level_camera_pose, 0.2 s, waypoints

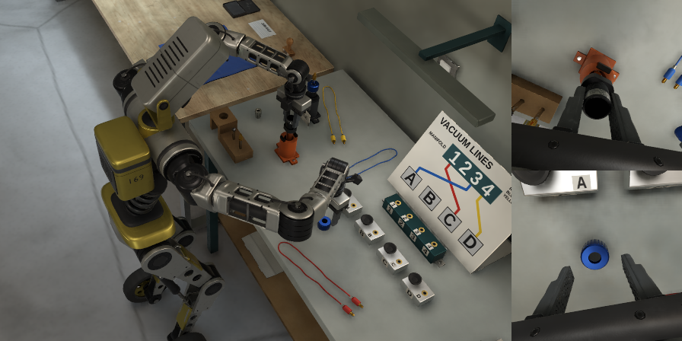R 285 1466 1113, 0 100 -1, 61 0 -79, 62. L 177 1368 1426, 0 100 0, 70 0 -72, 30. Base. Camera 1530, 3 75 66, 100 -4 0
R571866528500600499561500421062 L544842606500600500570500428030 B500500500

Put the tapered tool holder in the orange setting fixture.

L544848606500600500569500428000
